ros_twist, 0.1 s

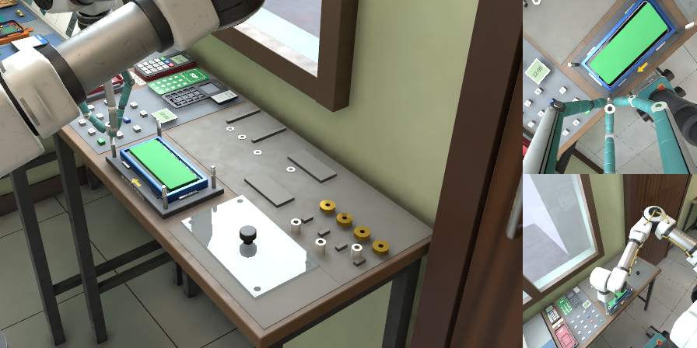R 371 165 78, 0 0 -100, -93 -36 0, 13, tips 0 -12 199, 12 6 199, -12 6 199. Base. Camera 42 -926 782, 42 69 -59, 86 -51 1

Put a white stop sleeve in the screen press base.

twist: {linear: {x: -0.009, y: -0.002, z: -0.011}, angular: {x: 0.00, y: 0.00, z: 0.00}}
gripper: {position: 0.000}
thumb: {thumb_x: 0.000, thumb_y: 0.000, thumb_z: 0.000}
index: {index_x: 0.000, index_y: 0.000, index_z: 0.000}
middle: {middle_x: 0.000, middle_y: 0.000, middle_z: 0.000}
cmd_vel: {linear: {x: 0.000, y: 0.000}, angular: {z: 0.00}}
